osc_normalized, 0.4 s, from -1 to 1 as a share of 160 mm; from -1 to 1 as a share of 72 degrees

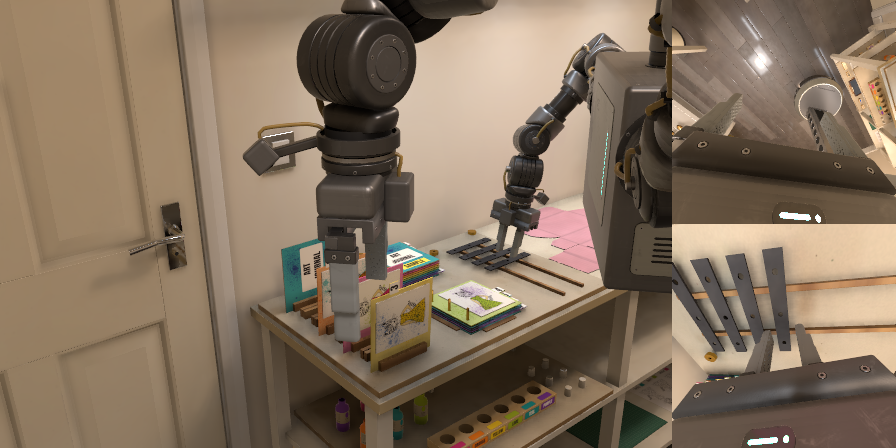R 260 -582 845, 16 3 -99, -84 53 -12, 32. L 383 501 1247, 0 0 -100, 0 -100 0, 110. Base. Camera 258 1029 1521, 25 -90 -35, -97 -25 -4

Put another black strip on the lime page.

[-0.012, -0.073, -0.041, -0.011, 0.100, -0.083, 0.42, 0.000, 0.000, 0.000, 0.000, 0.000, 0.000, -1.00, 0.000, 0.000, 0.000]
